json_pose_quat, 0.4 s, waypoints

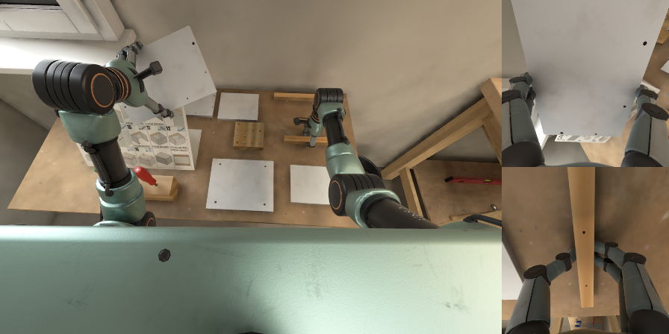R 578 -229 19, 2 1 -100, 100 -3 2, 17, tips 0 -18 145, 12 16 146, -12 16 146. L 519 245 367, 75 -2 -66, -62 -36 -70, 126, tips 0 82 142, 12 -80 143, -12 -80 143. Base. Camera 115 1 744, 42 0 -91, 1 -100 0
{"right": {"position": [0.578, -0.229, 0.019], "rotation": [0.004, 0.716, 0.698, 0.011], "gripper": 0.017, "thumb": [0.000, -0.018, 0.145], "index": [0.012, 0.016, 0.146], "middle": [-0.012, 0.016, 0.146]}, "left": {"position": [0.519, 0.245, 0.367], "rotation": [0.225, -0.750, 0.517, -0.347], "gripper": 0.126, "thumb": [0.000, 0.082, 0.142], "index": [0.012, -0.080, 0.143], "middle": [-0.012, -0.080, 0.143]}, "base": [0.000, 0.000, 0.000]}

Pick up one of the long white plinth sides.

{"right": {"position": [0.578, -0.229, 0.017], "rotation": [0.004, 0.716, 0.697, 0.011], "gripper": 0.012}, "left": {"position": [0.519, 0.245, 0.368], "rotation": [0.225, -0.750, 0.516, -0.347], "thumb": [0.000, 0.038, 0.151], "index": [0.012, -0.044, 0.152], "middle": [-0.012, -0.045, 0.152]}}
